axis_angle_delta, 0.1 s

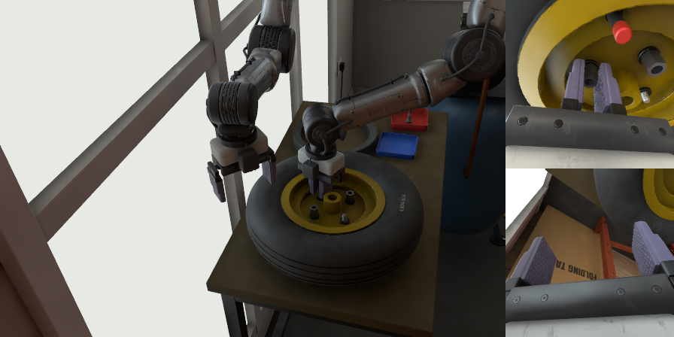R 522 -220 265, 0 0 -100, -70 71 0, 94. L 321 -119 111, 0 -1 -100, 42 91 0, 16. Camera 1198 94 837, -74 -32 -59, -33 94 -10

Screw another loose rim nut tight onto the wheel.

right position: 0.0 0.0 0.0; rotation: -0.57 0.69 0.45 0.1
left rotation: 0.00 0.00 -1.00 12.5; gripper: 0.0
